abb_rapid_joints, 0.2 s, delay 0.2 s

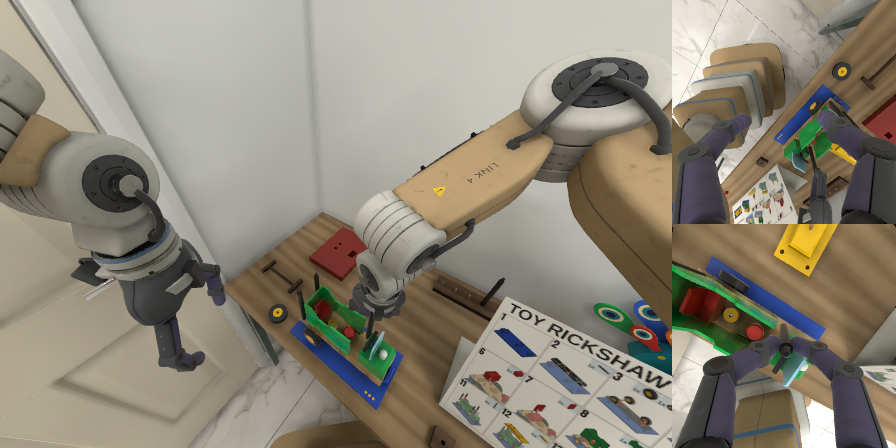R joints 112 3 -115 120 -68 -3 -50, 331 -119 947, 21 -7 -98, -26 -96 1, 7, tips 0 -10 145, 0 13 146. L joints 131 22 -97 130 -71 33 16, 270 152 1096, 0 -1 -100, 100 -8 1, 65, tips 0 42 146, 0 -40 147. Torso joints 536. Base. Head -7 41. Camera 103 -10 1413, 75 -9 -66, -12 -99 0
T_ROB_R: MoveAbsJ [112.3,2.8,-115.2,120.5,-67.5,-2.7,-50.3], vmax, fine, tool0;
T_ROB_R: g_MoveTo 6.8;
T_ROB_R: Set_thumb [0.0,-10.4,145.4];
T_ROB_R: Set_index [0.0,13.0,145.9];
T_ROB_L: MoveAbsJ [131.4,22.2,-97.3,129.6,-70.6,33.3,16.2], vmax, fine, tool0;
T_ROB_L: g_MoveTo 65.4;
T_ROB_L: Set_thumb [0.0,41.6,146.2];
T_ROB_L: Set_index [0.0,-40.4,146.8];
Set_torso [535.8];
Set_base [0.0,0.0,0.0];
Set_head [-7.2,41.0];

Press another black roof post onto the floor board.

T_ROB_R: MoveAbsJ [111.6,2.6,-115.7,120.1,-67.4,-3.4,-50.4], vmax, fine, tool0;
T_ROB_R: g_MoveTo 0.0;
T_ROB_R: Set_thumb [0.0,3.3,139.1];
T_ROB_R: Set_index [0.0,-9.8,134.9];
T_ROB_L: g_MoveTo 65.8;
T_ROB_L: Set_thumb [0.0,41.7,146.2];
T_ROB_L: Set_index [0.0,-40.7,146.8];
Set_base [-0.1,-0.1,0.0];
Set_head [-7.3,41.0];
